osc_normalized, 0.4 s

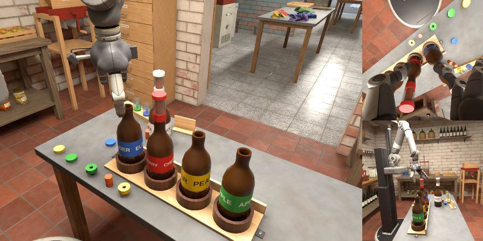R 382 -168 286, 5 1 -100, 56 82 4, 55, tips 0 -40 176, 30 124 158, 0 38 178, -30 124 157. Camera -15 -685 612, 68 51 -52, 61 -79 3

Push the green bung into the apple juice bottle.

[-0.165, 0.282, -0.491, 0.081, 0.079, -0.029, 0.29, 0.000, 0.000, 0.000, 0.000, 0.000, 0.000, 0.000, 0.000, 0.000, 0.000, 0.000, 0.000]
